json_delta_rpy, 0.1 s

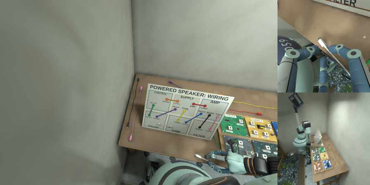R 149 -132 47, 8 64 -77, -10 -76 -64, 27, tips 0 -21 146, 19 11 146, -19 10 147. Base. Camera 37 224 754, 53 11 -84, 20 -98 0

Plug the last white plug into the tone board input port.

{"arm": {"position": {"x": 1.0, "y": 10.3, "z": -4.6}}}
